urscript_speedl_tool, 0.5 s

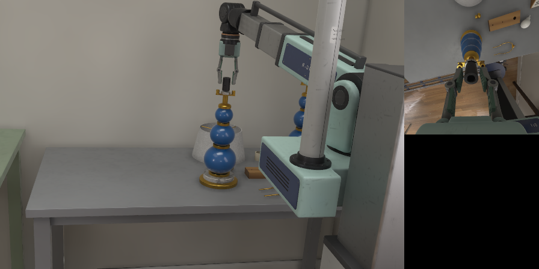R 108 304 1713, 0 100 0, 100 0 -4, 36. Base. Camera 1412, 2 29 96, 100 -7 0

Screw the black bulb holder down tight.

speedl(in_tool([0.000, 0.000, 0.000, 0.00, 0.00, -0.03]), a=5)
rq_move(255)
set_base([0.000, 0.000, 0.000])
